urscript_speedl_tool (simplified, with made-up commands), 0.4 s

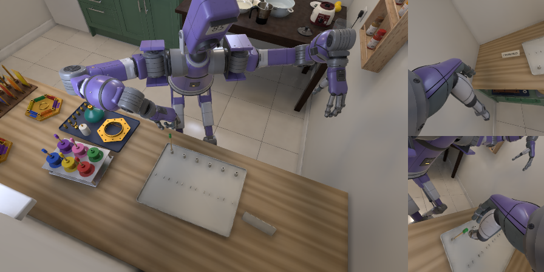R -113 722 534, 0 100 0, 96 0 29, 27, tips 15 26 124, 23 68 126, 7 68 126, -10 40 66. L 486 591 573, 0 100 0, -15 0 99, 96, tips 15 12 123, 21 -106 124, 4 -106 125, -13 -107 122. Base. Camera 944, 4 83 56, 100 -5 0

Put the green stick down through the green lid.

right: speedl(in_tool([0.000, 0.009, 0.026, 0.01, 0.00, -0.18]), a=5)
right: rq_move(183)
right: set_thumb([0.000, 0.000, 0.000])
right: set_index([0.000, 0.000, 0.000])
right: set_middle([0.000, 0.000, 0.000])
right: set_ring([0.000, 0.000, 0.000])
left: speedl(in_tool([0.000, 0.000, 0.000, 0.00, 0.00, 0.00]), a=5)
left: rq_move(0)
left: set_thumb([0.000, 0.000, 0.000])
left: set_index([0.000, 0.000, 0.000])
left: set_middle([0.000, 0.000, 0.000])
left: set_ring([0.000, 0.000, 0.000])
set_base([0.000, 0.000, 0.000])
